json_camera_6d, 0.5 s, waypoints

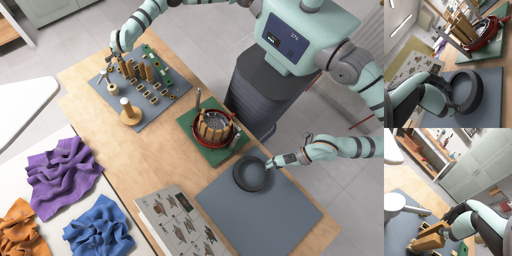R -328 -317 1028, -4 39 92, -58 -76 30, 7, tips 13 29 105, 21 48 106, 5 50 105. L 313 152 884, -13 53 84, 98 -6 19, 26, tips 12 -20 105, 20 -59 105, 5 -58 105. Base. Camera 952, 4 -40 -92
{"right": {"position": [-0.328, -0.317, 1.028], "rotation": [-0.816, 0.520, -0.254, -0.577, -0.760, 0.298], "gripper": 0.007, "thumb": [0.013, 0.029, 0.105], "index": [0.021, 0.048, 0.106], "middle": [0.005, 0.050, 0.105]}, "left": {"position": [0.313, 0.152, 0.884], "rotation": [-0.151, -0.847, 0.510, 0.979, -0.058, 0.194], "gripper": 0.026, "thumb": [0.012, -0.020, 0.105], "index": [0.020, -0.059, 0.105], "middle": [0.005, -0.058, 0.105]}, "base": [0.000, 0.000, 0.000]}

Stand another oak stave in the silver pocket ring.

{"right": {"position": [-0.323, -0.342, 0.991], "rotation": [-0.779, 0.565, -0.272, -0.626, -0.727, 0.281], "gripper": 0.000, "thumb": [0.014, 0.041, 0.101], "index": [0.019, 0.042, 0.104], "middle": [0.005, 0.045, 0.103]}, "left": {"position": [0.313, 0.152, 0.884], "rotation": [-0.151, -0.846, 0.510, 0.979, -0.058, 0.193], "gripper": 0.027, "thumb": [0.013, -0.020, 0.105], "index": [0.020, -0.059, 0.105], "middle": [0.005, -0.058, 0.105]}, "base": [0.000, 0.000, 0.000]}
